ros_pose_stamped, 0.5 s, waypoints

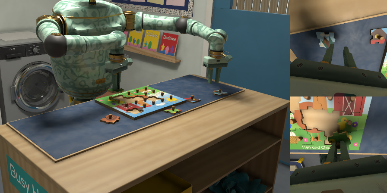R 380 -81 83, -1 0 -100, 24 -97 0, 11. L 615 346 83, 1 -1 -100, -41 -91 1, 28. Base. Camera 1515 -1016 560, -67 66 -34, 70 72 3
right_pose: {position: {x: 0.3798, y: -0.0811, z: 0.0827}, orientation: {x: 0.993, y: 0.119, z: -0.006, w: 0.001}}
right_gripper: {position: 0.0114}
left_pose: {position: {x: 0.6154, y: 0.3457, z: 0.0832}, orientation: {x: 0.977, y: -0.212, z: 0.003, w: 0.004}}
left_gripper: {position: 0.0284}
base: {forward: 0.0000, left: 0.0000, turn_left: 0.000}

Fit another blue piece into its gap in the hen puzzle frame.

right_pose: {position: {x: 0.3781, y: -0.0570, z: 0.0544}, orientation: {x: 1.000, y: 0.018, z: -0.005, w: 0.000}}
right_gripper: {position: 0.0000}
left_pose: {position: {x: 0.6293, y: 0.3912, z: 0.0606}, orientation: {x: 0.975, y: -0.223, z: 0.002, w: -0.002}}
